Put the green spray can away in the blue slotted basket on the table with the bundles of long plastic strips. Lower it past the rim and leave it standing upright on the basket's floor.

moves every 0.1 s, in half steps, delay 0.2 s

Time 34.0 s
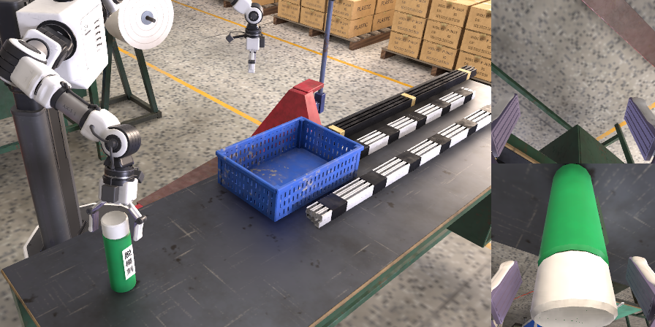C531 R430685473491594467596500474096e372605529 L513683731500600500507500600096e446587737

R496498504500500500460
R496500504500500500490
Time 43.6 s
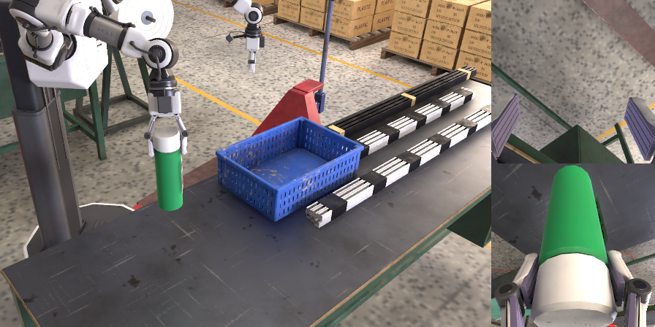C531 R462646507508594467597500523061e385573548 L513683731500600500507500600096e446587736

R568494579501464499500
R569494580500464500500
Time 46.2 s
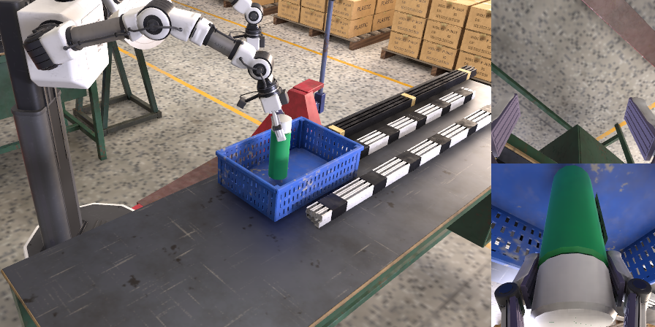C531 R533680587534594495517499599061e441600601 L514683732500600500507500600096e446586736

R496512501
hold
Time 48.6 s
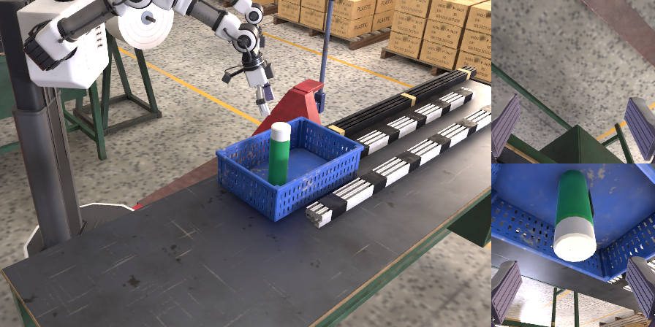C531 R522658589534594495517499599096e430576601 L514683732500600500507500600096e446586736

hold
hold
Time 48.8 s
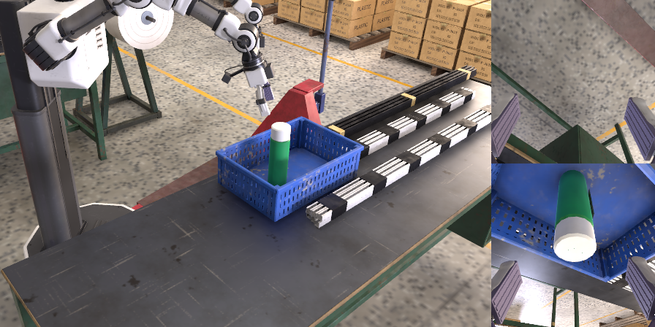C531 R522658589534594495517500599096e430576601 L513683732500600500507500600096e446586736

hold
hold
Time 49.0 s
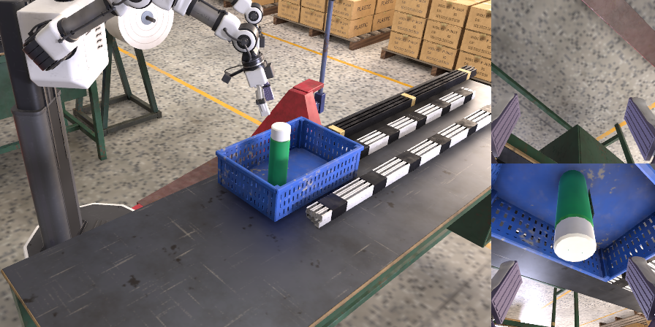C531 R522658589534594495517500599096e430576601 L514683732500600500507500600096e446586736

hold
hold
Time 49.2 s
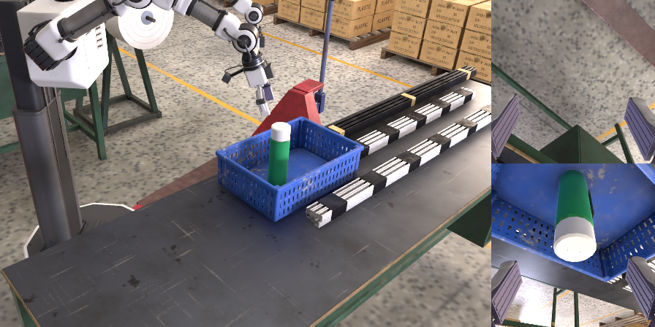C531 R522658589534594495517500599096e430576601 L514683732500600500507500600096e446586736

done
